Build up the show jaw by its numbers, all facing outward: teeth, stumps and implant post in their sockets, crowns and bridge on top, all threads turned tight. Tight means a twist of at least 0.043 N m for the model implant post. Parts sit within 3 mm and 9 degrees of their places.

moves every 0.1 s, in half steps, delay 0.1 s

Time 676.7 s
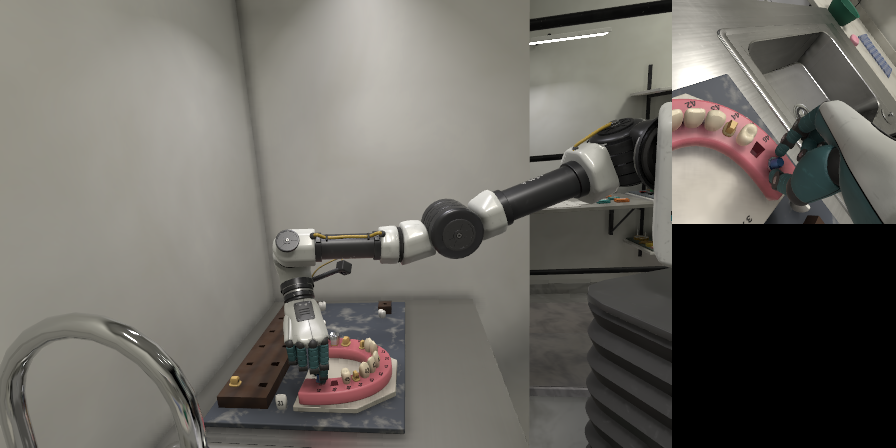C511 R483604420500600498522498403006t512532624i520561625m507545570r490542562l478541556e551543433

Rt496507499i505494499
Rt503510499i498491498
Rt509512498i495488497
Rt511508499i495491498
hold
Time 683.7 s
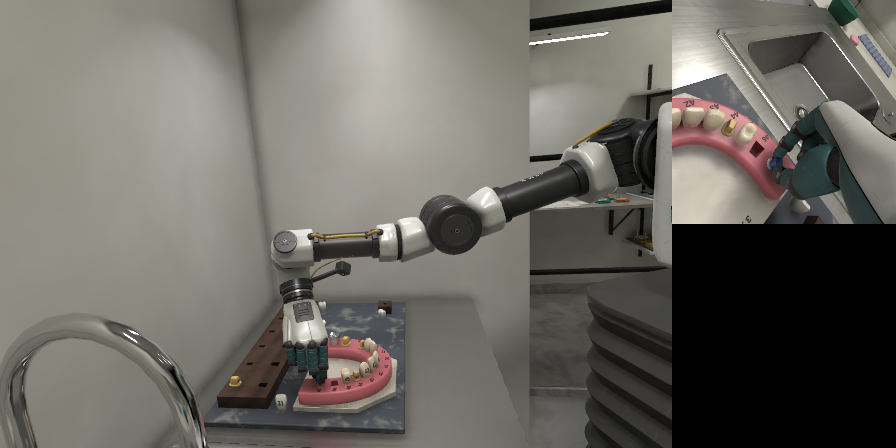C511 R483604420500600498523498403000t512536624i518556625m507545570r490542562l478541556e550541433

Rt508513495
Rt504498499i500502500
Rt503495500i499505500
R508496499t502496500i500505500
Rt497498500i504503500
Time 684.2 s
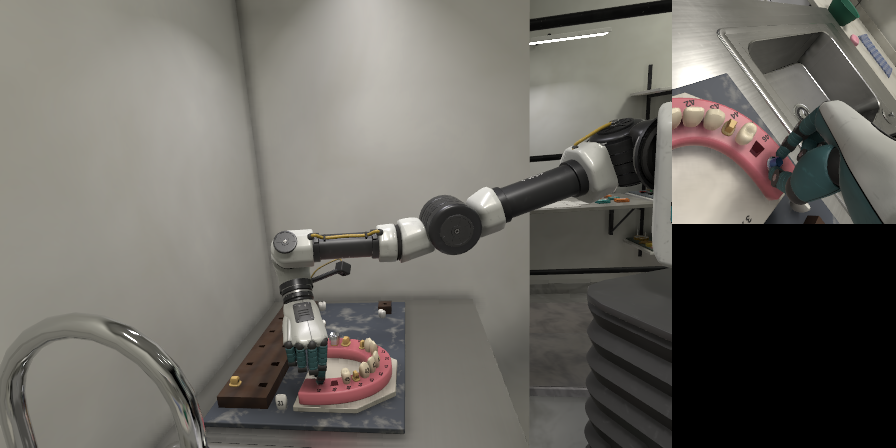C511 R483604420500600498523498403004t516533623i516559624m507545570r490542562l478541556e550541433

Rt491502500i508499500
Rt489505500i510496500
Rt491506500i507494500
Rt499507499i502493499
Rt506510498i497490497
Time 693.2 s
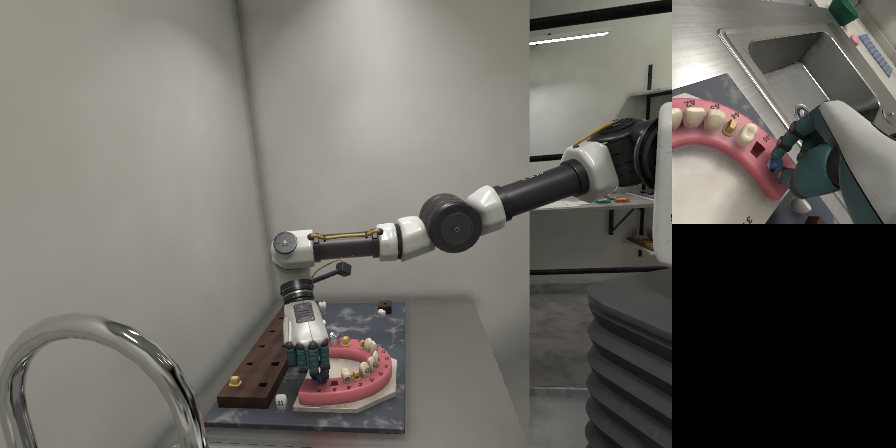C511 R483604419500600498522498403000t510537624i520555625m507545570r490542562l478541556e550540432

Rt510512495
hold
hold
Rt503498500i500502500
Rt502496500i499505500
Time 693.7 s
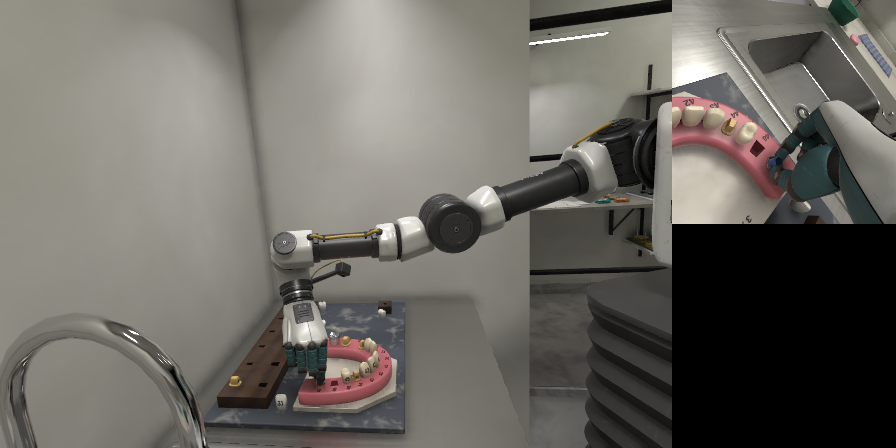C511 R482604420500600498522498403000t514536624i516556625m507545570r490542562l478541556e550540432

R508496499t501496500i500505500
Rt497498500i504503500
Rt492501500i508499500
Rt489505500i510496500
Rt492506499i507494499
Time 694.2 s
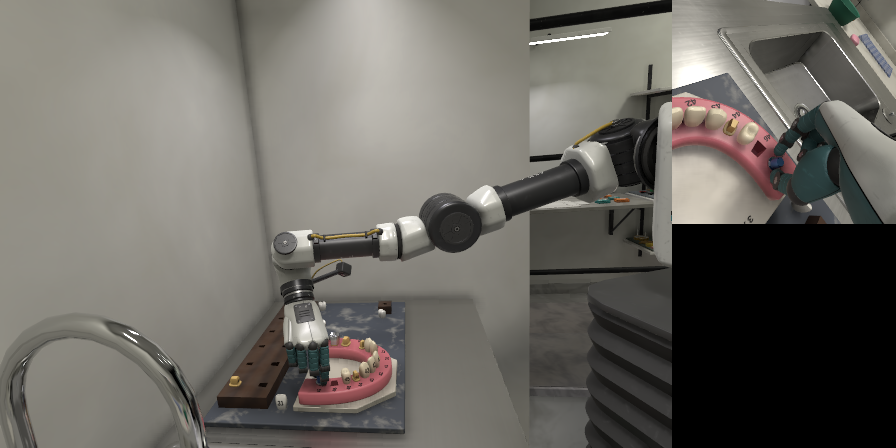C511 R483605420500600498522498403004t508533624i523560625m507545570r490542562l478541556e550540432

R506496497t499508499i502493498
Rt506510498i497490497
Rt510512498i495488496
Rt510507499i495492498
hold
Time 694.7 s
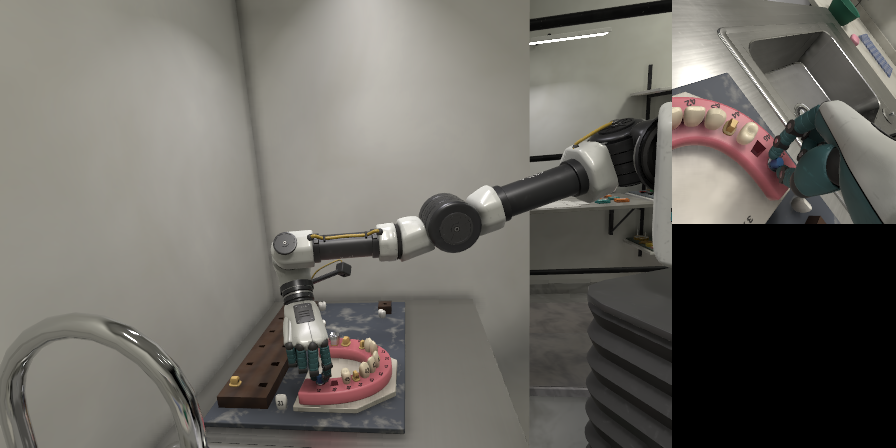C511 R483605420500600498522498403000t507540623i524553624m507545570r490542562l478541556e550540432

Ri497493497
Rt509508498
Rt509509497i498492496
Rt510509497
hold
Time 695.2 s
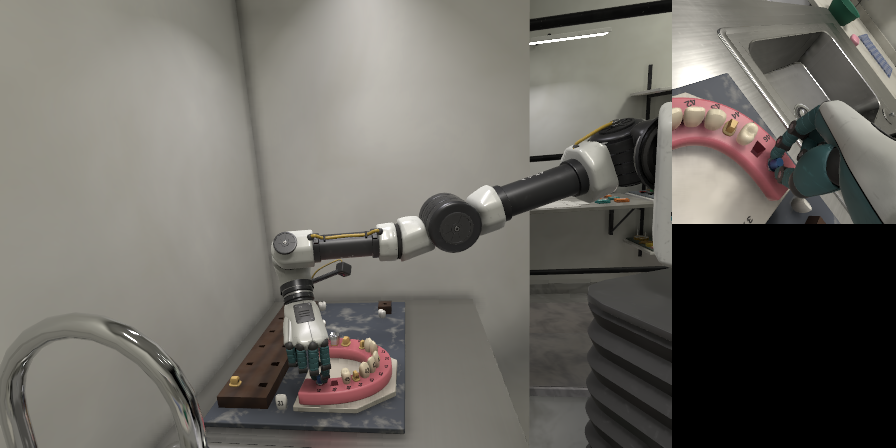C511 R483605420500600498523498403000t509538624i521555625m507545570r490542562l478541556e550540432

Ri498491496
hold
Rt500499500i499501500
Rt498497500i502503500
Rt498497500i503504500
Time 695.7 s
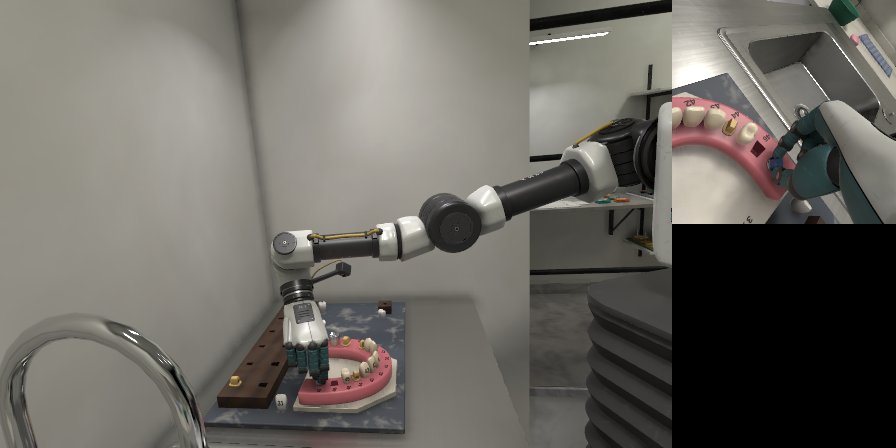C511 R483605420500600498523498403000t510536624i520557625m507545570r490542562l478541556e550540432

Rt497498500i503502500
Rt496501500i504500500
Rt495503500i504497500
Ri504497500
Rt500505499i501495499
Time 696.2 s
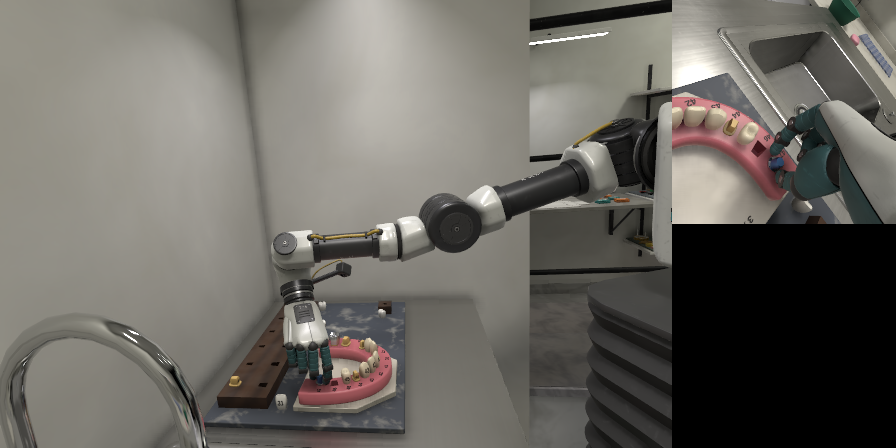C511 R483605420500600498522498403001t505535624i526558625m507545570r490542562l478541556e550540432

Rt505508499i497492498
Rt509511498i494488497
Rt511507499i495491497
Ri496493497
Ri498493497
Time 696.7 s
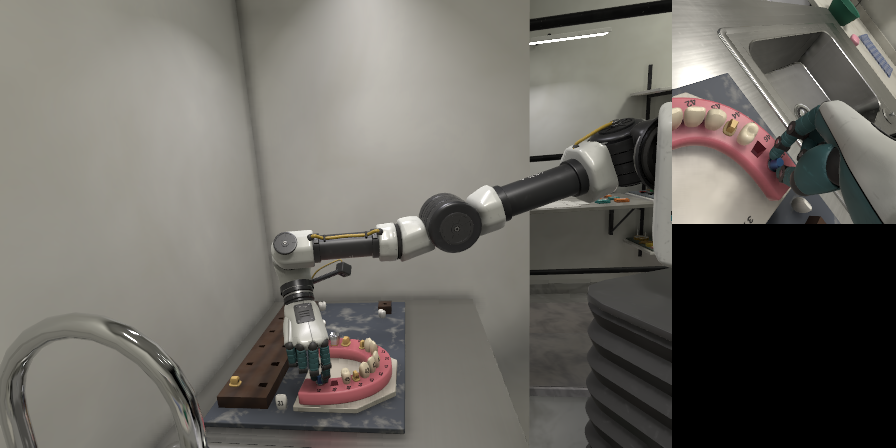C511 R483605420500600498522498403000t507539624i523554625m507545570r490542562l478541556e550540432

hold
Ri499493497
Ri498492497
hold
hold
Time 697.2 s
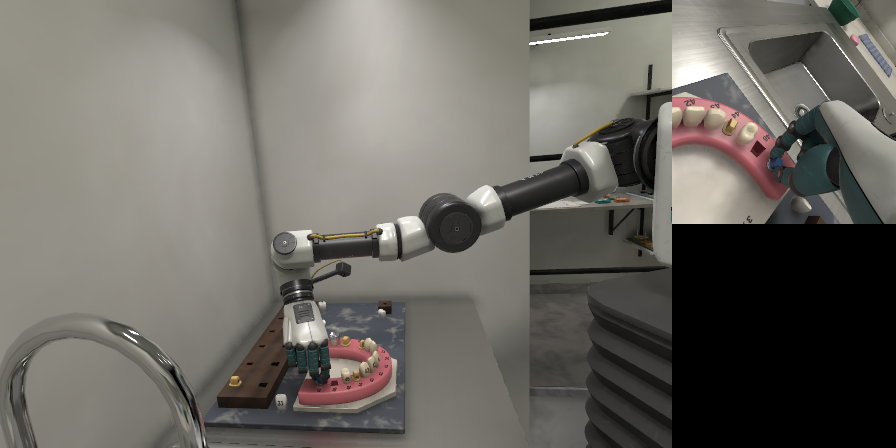C511 R483605420500600498523498403000t509538624i522555625m507545570r490542562l478541556e550540432

Ri499492497
Rt506512497i499489496
Rt502508498i500493497
Rt497502499i503499499
Rt495498499i504502499
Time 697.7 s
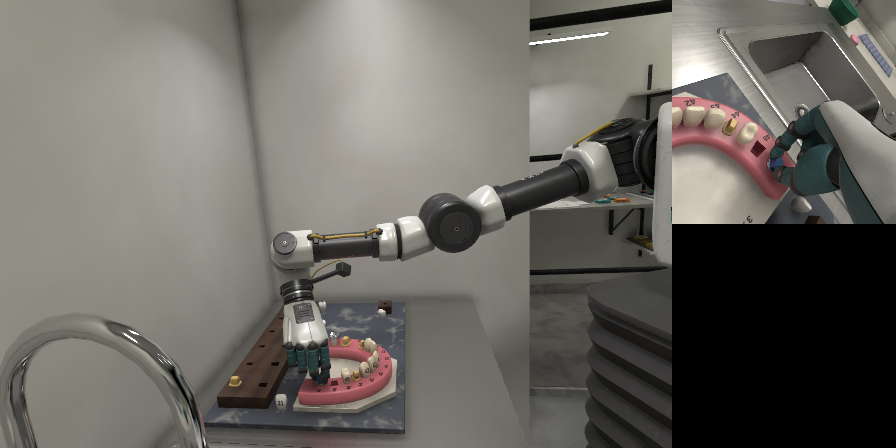C511 R483605420500600498522498403000t508538624i524555625m507545570r490542562l478541556e550540432

Rt497497499i502503499
Rt502495500i497505500
Rt507495500i493506500
Rt509496500i491504500
Rt499501500i501500500
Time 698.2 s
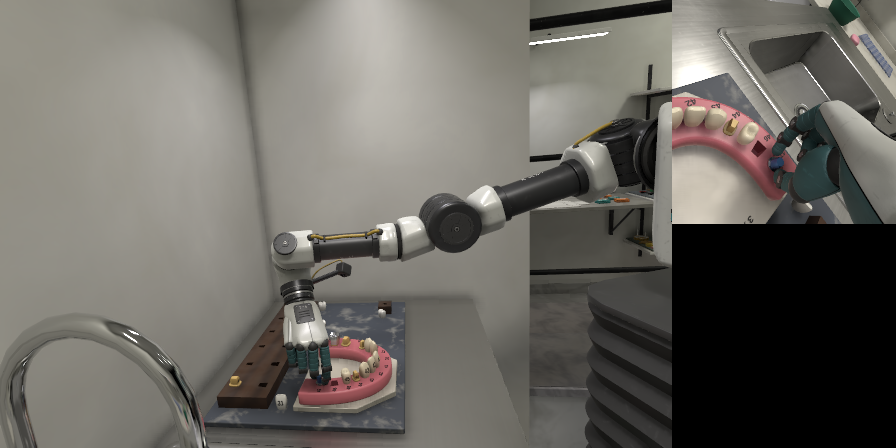C511 R483605420500600498522498403005t511533624i520561624m507545570r490542562l478541556e550540432

Rt502500500i498501501m500499503r500499501l500499501
Rt503499501i497501502m499499504r500498504l501499503
Rt505501501i495504501m499499504l501499503
Rt502504500i497497500
Rt501505500i500494500m500500501
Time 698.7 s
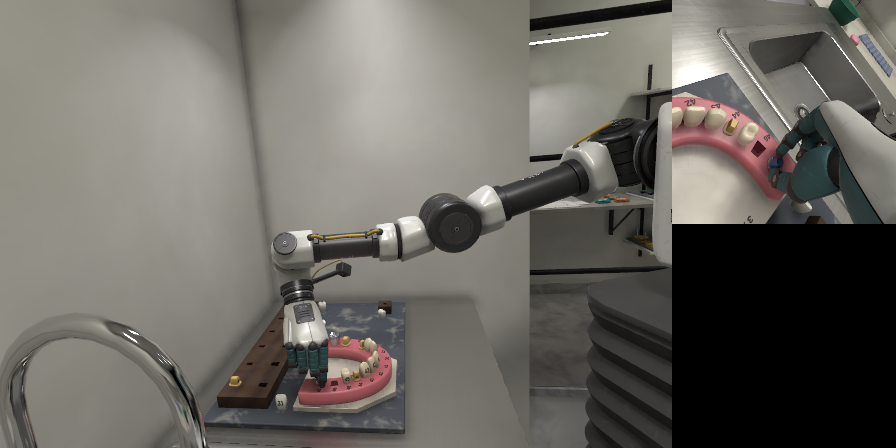C511 R483605420500600498522498403006t515533625i516563626m506544574r490540566l479539559e550540432

Rt501501500i500495500
Ri500494500
R506496497t500503499i500497499
Rt501510497i501492497m500500499r500500499l500500499
Rt501515495i502488495m500500497r500500497l500500497
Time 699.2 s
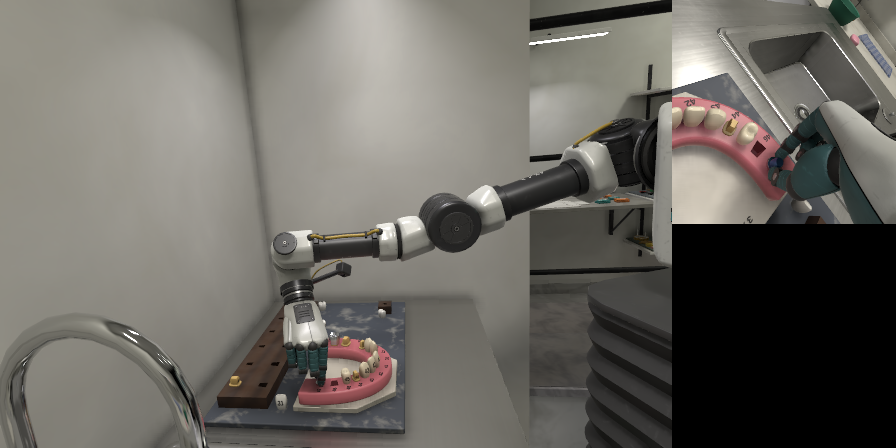C511 R483605420500600498522498403002t515534625i516558626m506544574r490540566l479539560e550540432

Rl501500497
Ri502488496m500500497r500500497
Rm500500497r500500497l501501498
Rt501514496m500500497l500500498
Ri502487495m500500497r500500497l500500498
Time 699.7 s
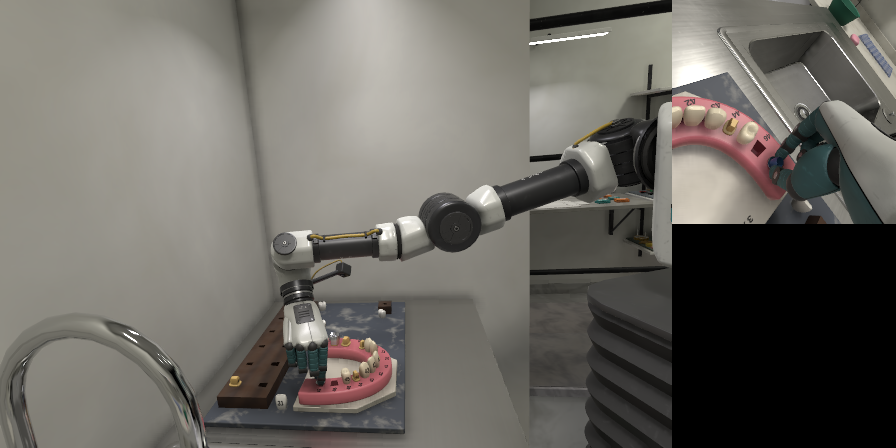C511 R483605420500600498522498403000t515535624i516557625m506544569r490540561l479540555e550540432

Rt502515495m500500497r500500497l500500498
Rm500500497l500501498
Ri503486495m500500497r500501497l500501498
Rt502515495m500500497l500501498
Rt502516494i503485494m500500497
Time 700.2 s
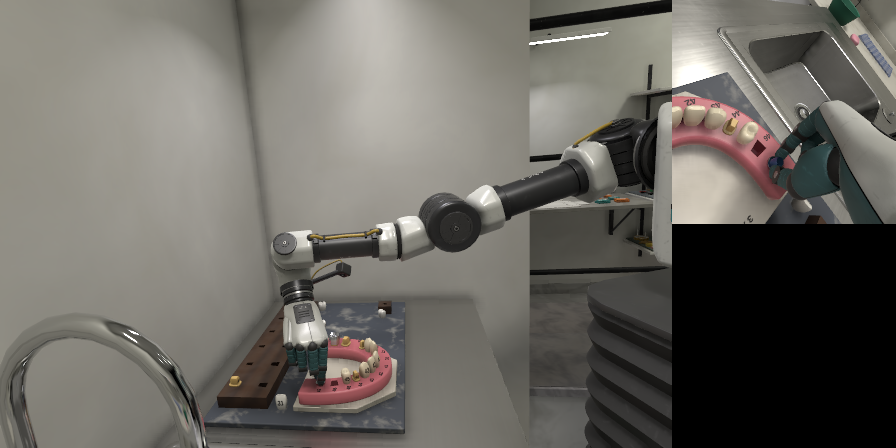C511 R483605420500600498522498403000t515536624i517557626m506544566r490541558l479540553e550540432

Rm500501498r499501499l500501499
Rl500501499
Ri501484494m500501499r499501499
Rt502517494r500502499
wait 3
Rt503519493i503482493
Rt501508497i501493497m500500501r500500501l500500501
Rt500496500i501505500m500500502r500499502l500499502
Rt498496500i502505500m500500503r500499503
Rt494498500i505503500m500500503l501499502
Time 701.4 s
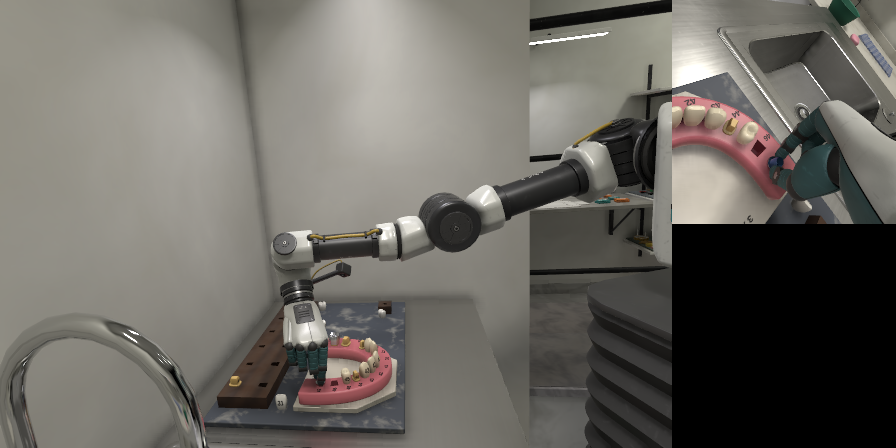C511 R483605420500600498522498403002t514535624i516558625m506545563r490543557l478542552e550540432

Rt491502500i508498500r500500502
Rt491505500i509495500m500500502l501500502
Rt495506500i506494500r500500501
Rt502509499i499491498m500499502r500500501
Rt510513498i494486496
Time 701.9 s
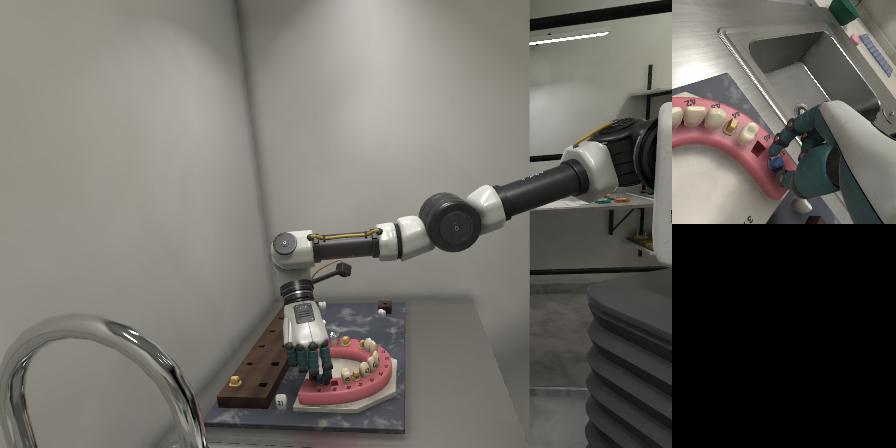C511 R483605420500600498522498403000t504537624i527556625m506545567r490542560l479541555e550540432

Rt514515496i494484494r500500501l500500501
Rt515509498i496489496
hold
Rt514511497i496488495
Rt513513496i496487494
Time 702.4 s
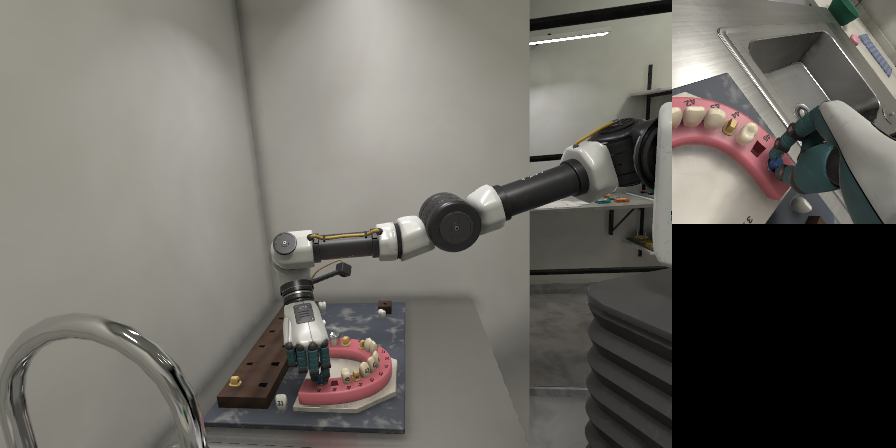C511 R483605419500600498522498403000t509539625i523554626m506544568r490542561l478541555e550540432

Rt511514494i497486493m500500501
Rt511516493i498485493
Rt510518493r500499501
Rt509519493i501483493
hold
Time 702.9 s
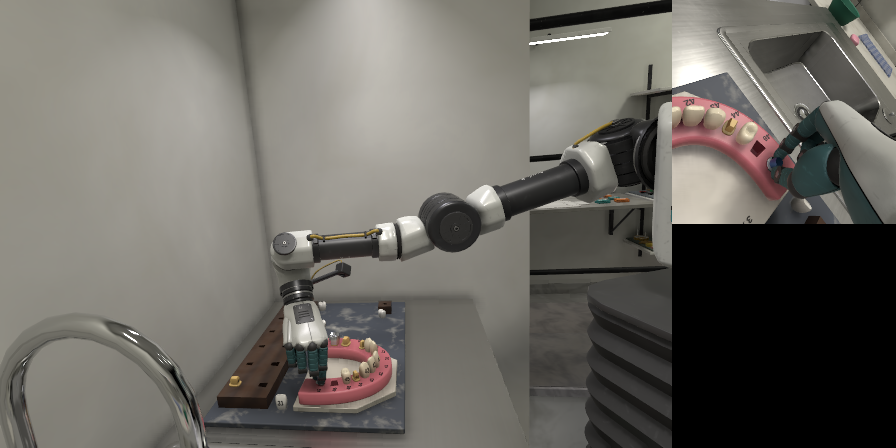C511 R483605419500600498523498403000t513536625i517556626m506544569r490542561l478541556e550540432

Rt502499499i500502500
Rt502495500i499505500
Rt501495500
Rt497497500i502503500
R506496497t492501500i507500500
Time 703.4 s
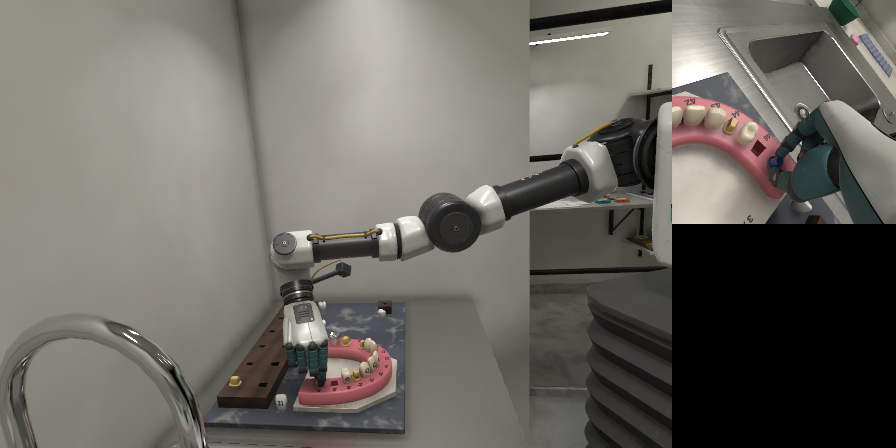C511 R483605420500600498522498403005t515532624i516560626m506544569r490541562l478541556e550540432

Rt489505500i509496500
Rt491506500i509495500
Rt499508499i503492499
Rt508512498i497488497
Rt513516496i493483494
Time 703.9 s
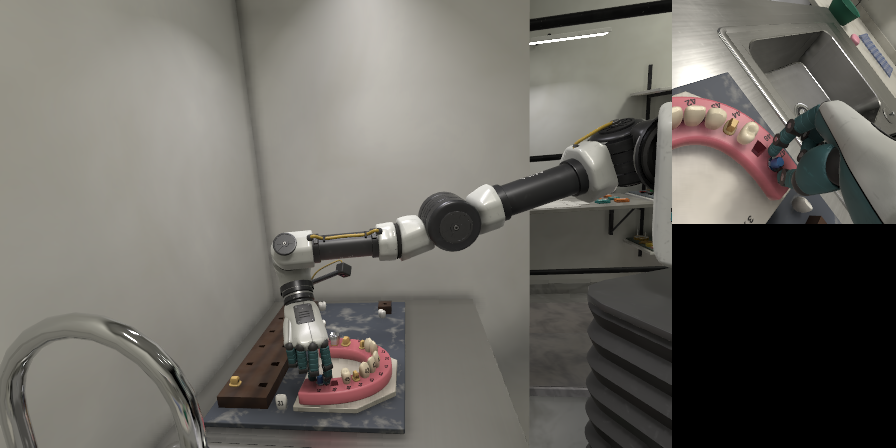C511 R483605420500600498522498403000t504537624i527556626m506544569r490541562l478541556e550539432

Rt515509499i495488496
Rt514509498i496489496
Rt514511497
Rt513513496i497487494
Rt512515494i497486493
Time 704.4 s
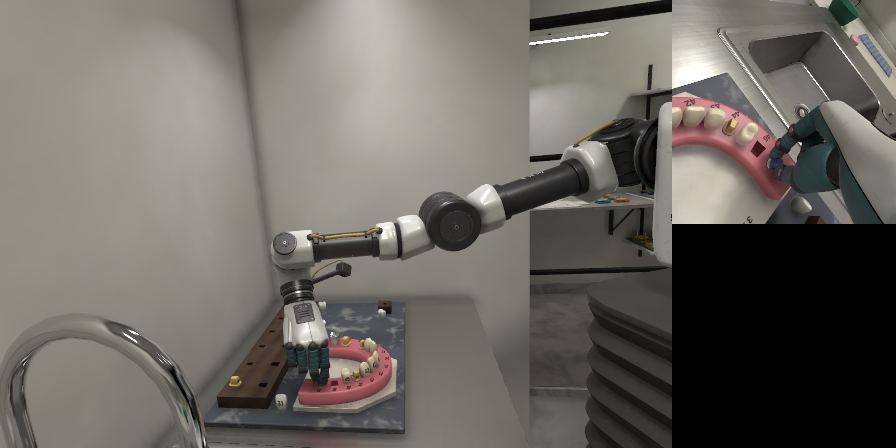C511 R483605419500600498522498403000t509538625i522554626m506544569r490541562l478541556e550539432

Rt511516494i498485493
Rt510517493i498484493
Rt509518493i500483493
hold
Rt502500499i500501500
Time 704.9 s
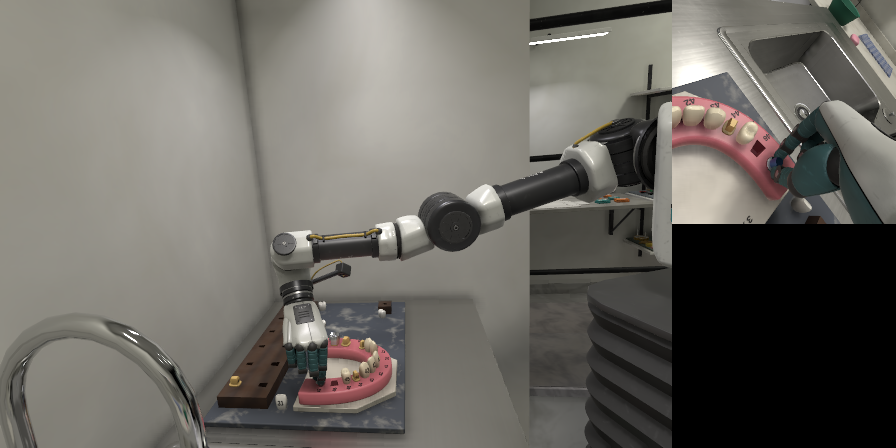C511 R483605420500600498522498403000t513536625i516556626m506544569r490541562l478541556e550539432

Rt502497500i500504500
Rt501495500i499505500
Rt499497500i501504500
Rt494499500i505501500
Rt490503500i509497500
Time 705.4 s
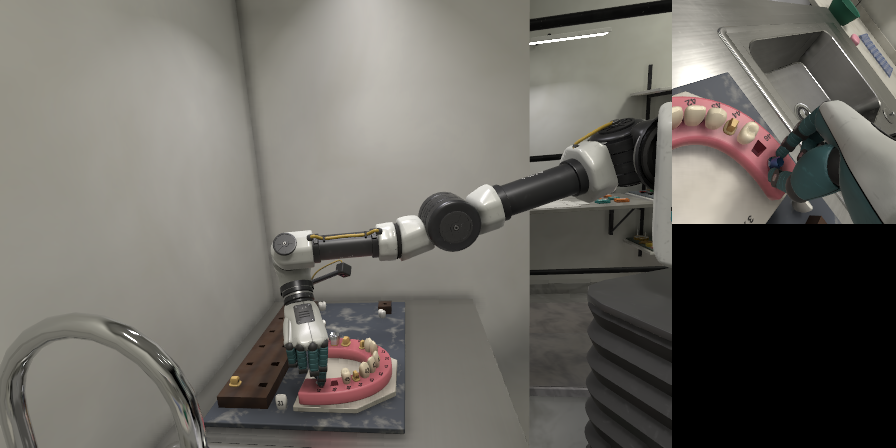C511 R483605420500600498522498403006t514532625i516561626m506544569r490541562l478541556e550539432

Rt490506500i510495500
Rt495508499i505493499
Rt504511499i499490498
Rt512514497i494485495
Rt514515496i494484494
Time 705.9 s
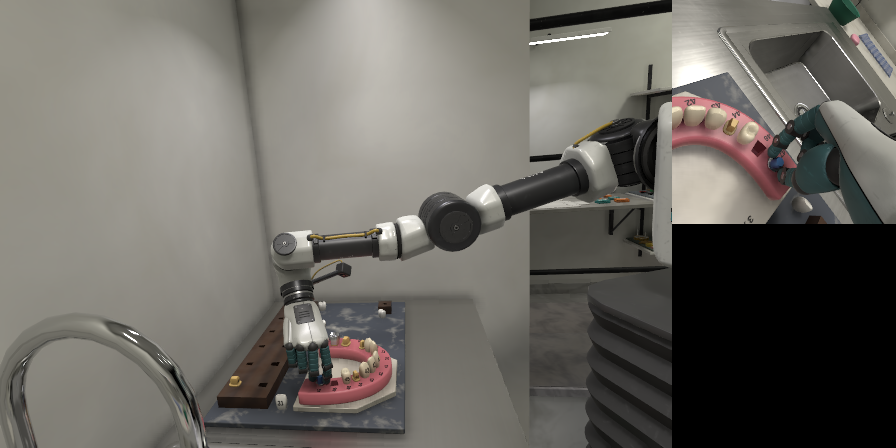C511 R483605420500600498522498403000t506540624i525553625m506544569r490541562l478541556e550539432

Rt514509498i495489496
hold
Rt513510497
Rt512513495i498487494
Rt511515494i499485493
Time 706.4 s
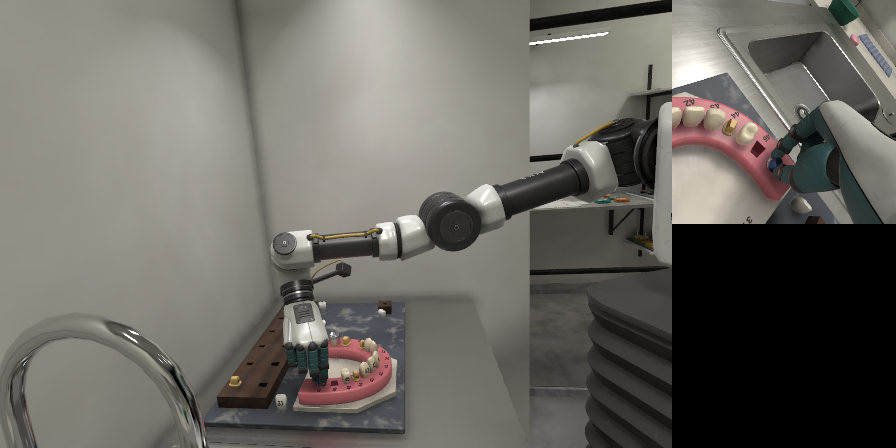C511 R483605419500600498522498403000t510538625i520555626m506544569r490541562l478541556e550539432

Rt510517493
Rt510518493i501483493
R508496499t509519493
Ri501482493
Rt503497500i498503500
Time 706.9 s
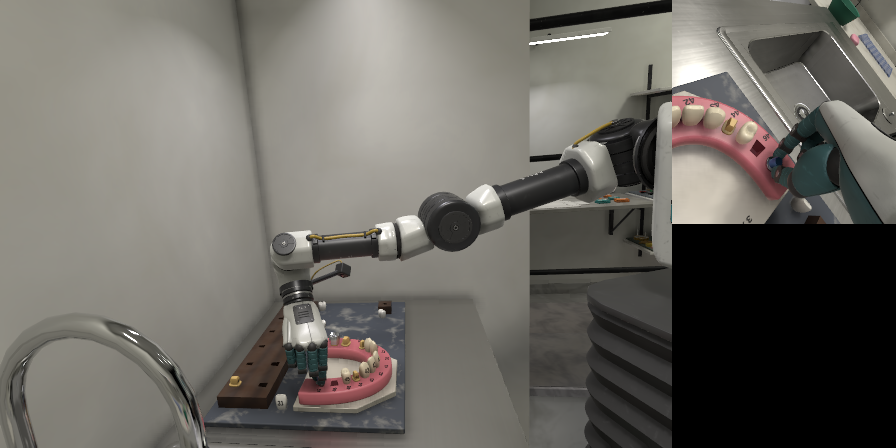C511 R482605419500600498522498403000t512537624i518556626m506544569r490541562l478541556e550539432

Rt503494500i497505500
Ri498505499e498490500
Rt497498500i503503500
Rt491502500i508499500
Rt489505500i510496500
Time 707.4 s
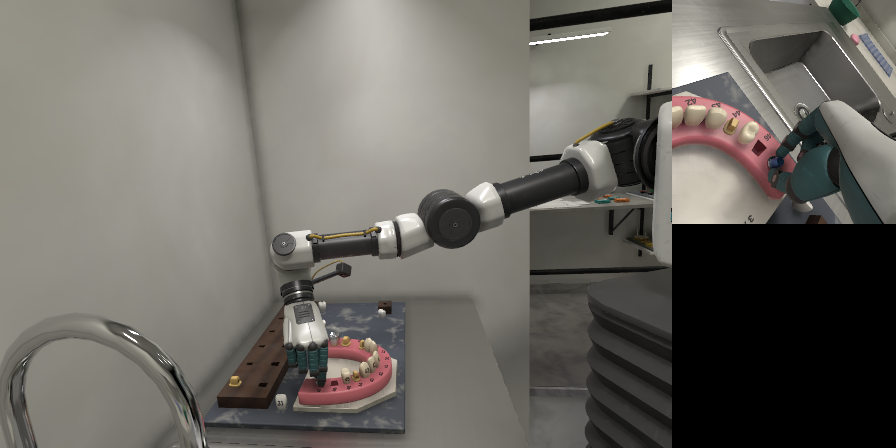C511 R483605420500600498522498403006t514532624i517561625m506544569r490541562l478541556e549538432

Rt492507499i507494499
Rt500509499i501492498
Rt509513498i496487496
Rt514515497i494484495
Rt515508499i495489497
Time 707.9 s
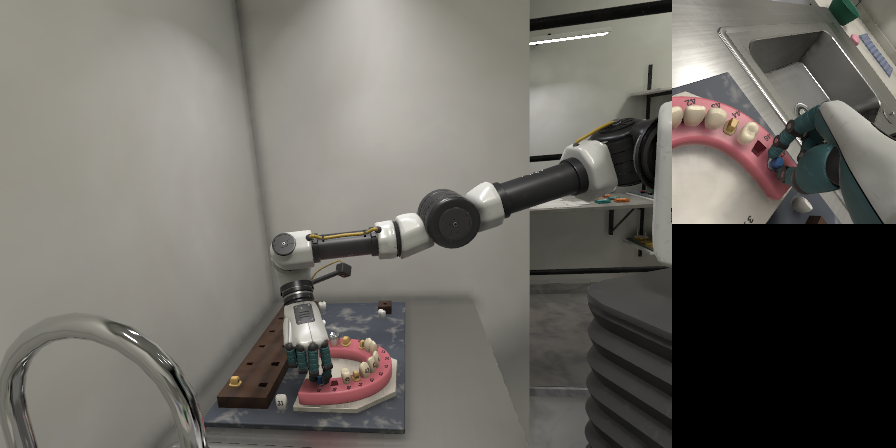C511 R483605420500600498522498403000t506541624i525553625m506544569r490541562l478541556e549538432

Rt514509498i496489496
Rt514510497
Rt513513495i498487494
Rt511514494i497486493
Rt511516494i498485493
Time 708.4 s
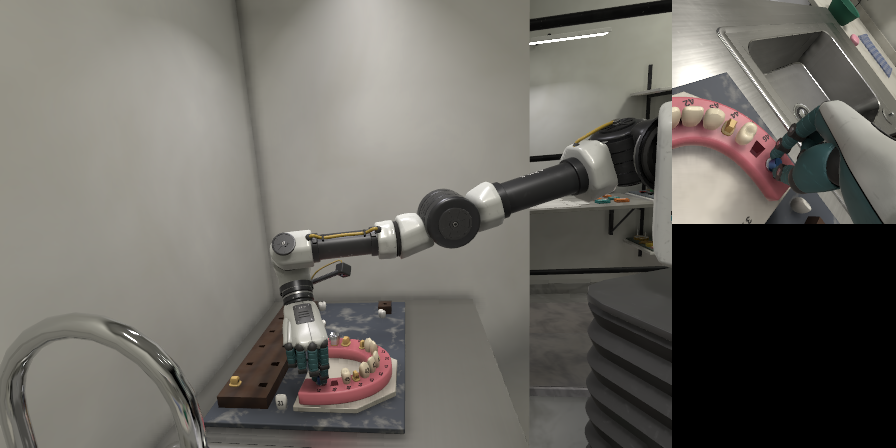C511 R483605419500600498523498403000t510538625i522554626m506544569r490541562l478541556e549538432

Rt511517493
Ri501484493
Rt510518493i499483493
Rt504498500i495502500
Rt505495500i497505500
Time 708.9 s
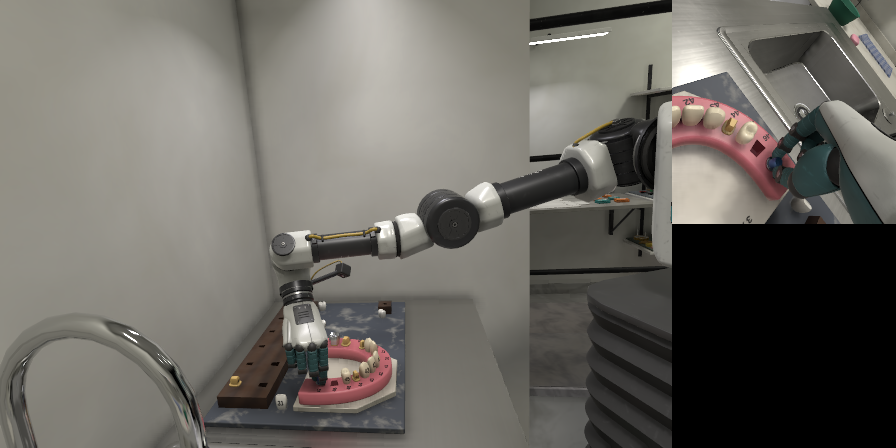C511 R483605419500600498523498403000t511537624i517556626m506544569r490541562l478541556e549538432

Rt504494500i499506500
Rt500497500i502504500
R506496497t493500500i506500500
Rt490504500i510496500
Rt490506500i509494500
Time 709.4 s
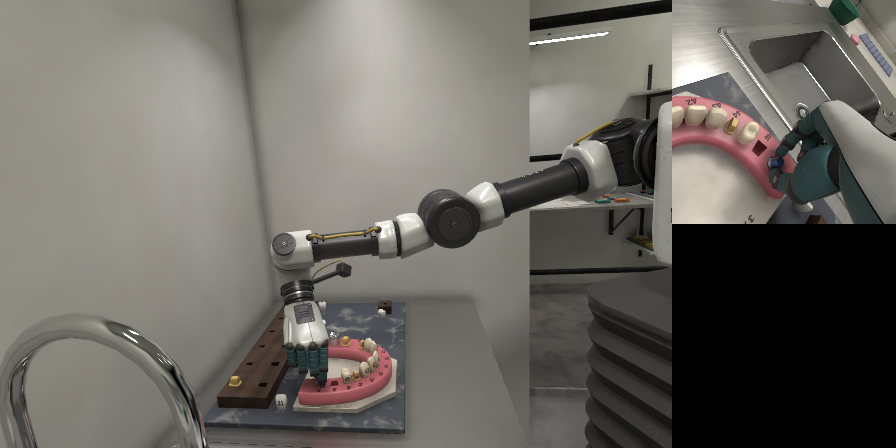C511 R483605420500600498522498403006t512532624i518561626m506544569r490541562l478541556e549538432

Rt497508500i504493499
Rt506511499i498489497
Rt513515497i494485495
Rt515509498i494488496
hold
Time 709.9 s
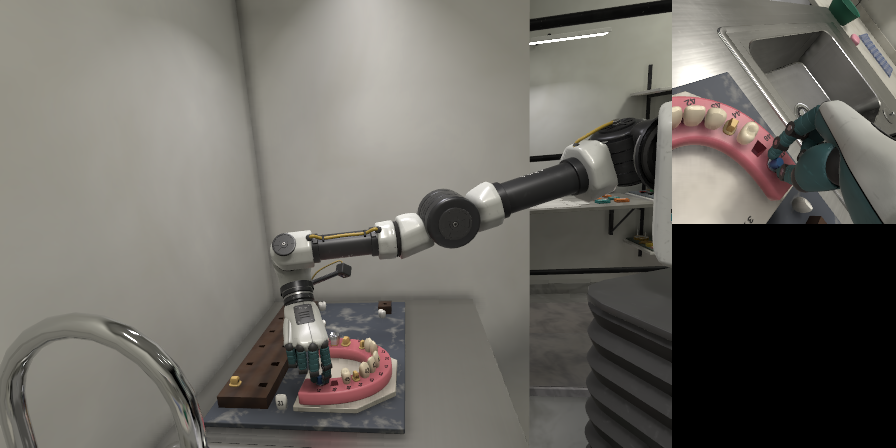C511 R483605420500600498522498403000t507541624i525553625m506544569r490541562l478541556e549538432

Rt514509497i497489495
Rt514511497
Rt514513495i498488494
Rt514514495i498486494
Rt514514494i498485493
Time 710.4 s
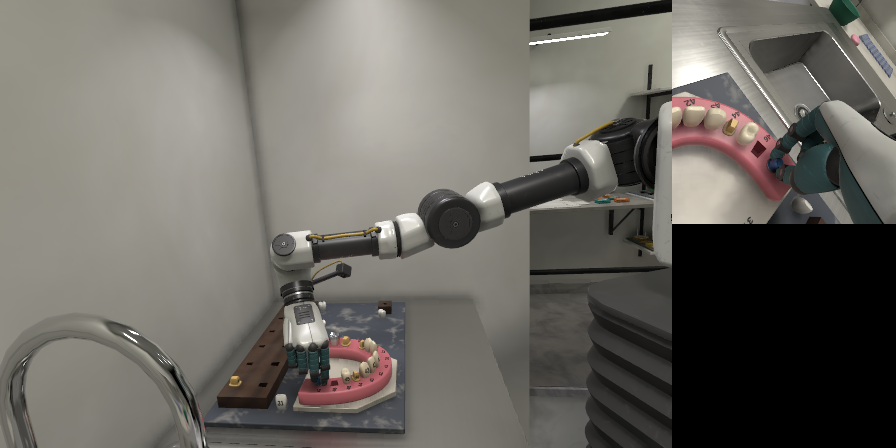C511 R483605419500600498523498403000t507540624i520555626m506544569r490541562l478541556e549538432

Rt513515494
hold
Rt507514494i501484493
Rt506507497i501491496
Rt502493501i499504500
